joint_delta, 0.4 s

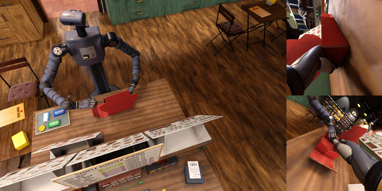R joints 37 40 -45 92 108 -63 -73, 488 -90 107, 4 43 -90, -7 90 43, 0, tips 64 95 79, 23 81 105, 5 84 111, -14 78 105, -32 69 91. L joints -9 40 -7 109 75 -40 -97, 483 248 26, 70 0 -71, -11 99 -11, 6, tips 17 -38 123, 21 -58 124, 4 -60 125, -13 -61 121, -28 -63 109. Torso joints 728. Base. Camera 1353 107 1382, -54 17 -82, 31 95 -1

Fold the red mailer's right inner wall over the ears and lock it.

R457486549444587475410500t500500500i500500500m500500500r500500500l499500501 L497492497486516518460495t499487496i500503499m500502499r500501500l500502500 B500500500
